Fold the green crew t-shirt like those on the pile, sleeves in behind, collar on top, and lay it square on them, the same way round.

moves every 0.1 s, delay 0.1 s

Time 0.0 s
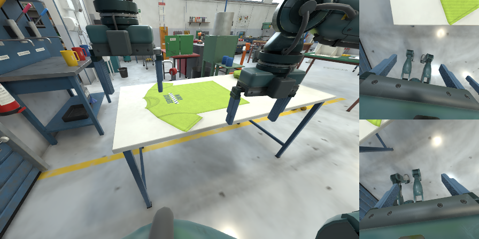C536 R549549315500600501599500511110e614508280 L474531322500600500599500511110e415490278 E494537

hold
R500498500 L500498500
R500494500e500494500 L500494500e500494500
R500489500e500488500 L500489500e500488500
R500484500e500483500 L500484500e500483500
R500480500e500481500 L500480500e500481500
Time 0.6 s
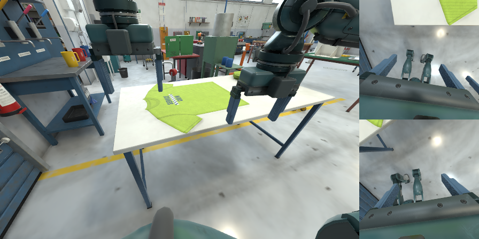C536 R549549315500600501599500511110e614508280 L474531322500600500599500511110e415491278 E494537

R500475500e499478500 L500475500e501478500
R500475500e499478500 L500475500e501478500
R500478500e500479500 L500478500e500479500
R500478500e500479500 L500478500e500479500
R500480500e500479500 L500479500e500479500
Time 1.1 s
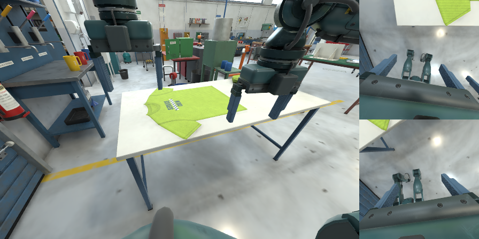C536 R549547315500600501599500511110e614508280 L474530322500600500599500511110e416491278 E494537

R500480500e500479500 L500479500e500479500
R500479500e500479500 L500479500e500479500
R500479500e500479500 L500480500e500479500
R500480500e500480500 L500480500e500480500
R500481500e500480500 L500480500e500480500
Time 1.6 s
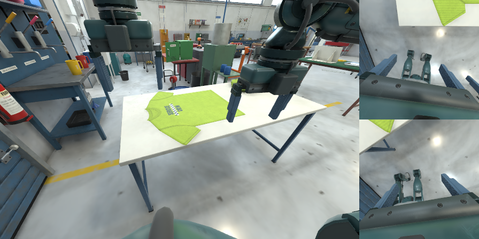C536 R549547315500600501599500511110e614508280 L474530322500600500599500511110e416491278 E494537

R500480500e500480500 L500480500e500480500
R500480500e500480500 L500480500e500479500
R500480500e500480500 L500480500e500479500
R500480500e500480500 L500480500e500479500
R500480500e500479500 L500480500e500480500
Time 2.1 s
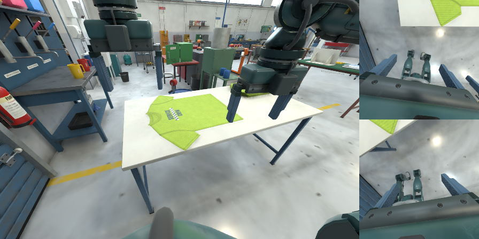C536 R549547315500600501599500511110e614508280 L474530322500600500599500511110e416491278 E494537

R500480500e500480500 L500480500e500480500
R500480500e500480500 L500480500e500480500
R500481500e501480500 L500482500e499480500
R500486500e501481500 L500486500e498481501
R500492500e501488500 L500491500e498487501
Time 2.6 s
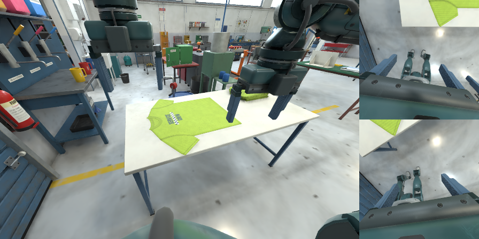C536 R549548315500600501599500511110e614508280 L474530322500600500599500511110e415491278 E494537

hold
R500499500
hold
hold
hold
hold
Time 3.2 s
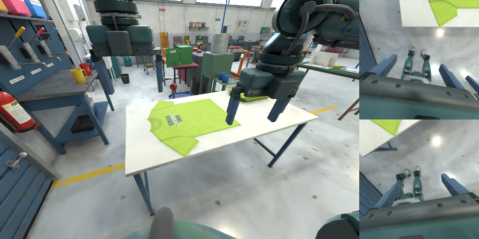C536 R549549315500600501599500511110e614508280 L474531322500600500599500511110e415490278 E494537

B502498501
B504495502
B508491503
R501500501 B511487504
B514483506
B516480507
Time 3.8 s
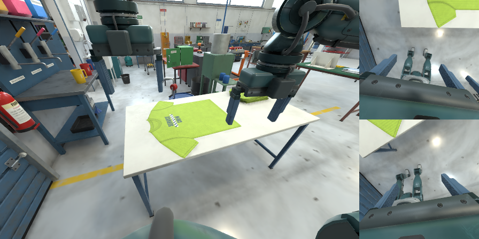C536 R549549315500600501599500511110e615508280 L474531322500600500599500511110e415490278 E494537

B519477508
B521475509
B524472510
B526469510
B528467511
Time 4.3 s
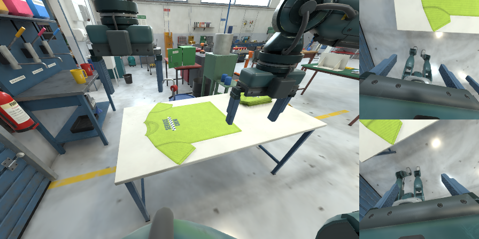C536 R549549315500600501599500511110e615508280 L474531322500600500599500511110e415490278 E494537

B529466512
B531464513
B532462513
B532462513
B533461513
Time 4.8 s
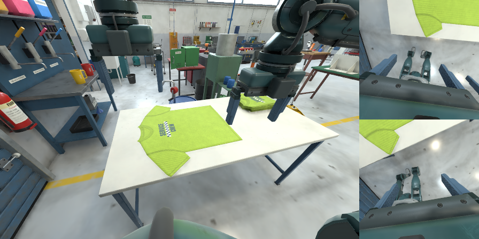C536 R549549315500600501599500511110e615508280 L474531322500600500599500511110e415490278 E494537

B533461514
B534461514
B533462513
B532462513
B530464513
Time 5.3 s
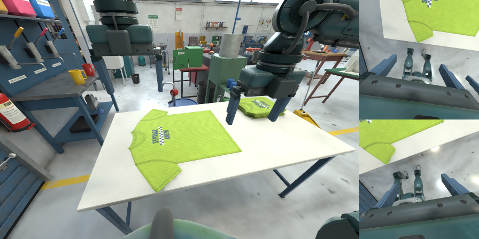C536 R549549315500600501599500511110e614508280 L474531322500600500599500511110e415490278 E494537

B530465513
B528467511
B526469511
B524471510
B522474509
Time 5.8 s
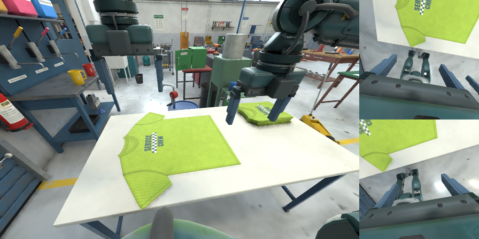C536 R549549315500600500599500511110e614508279 L474531322500600500599500511110e415490278 E494537

B520476508
B517480507
B515483506
B512486505
B509489504
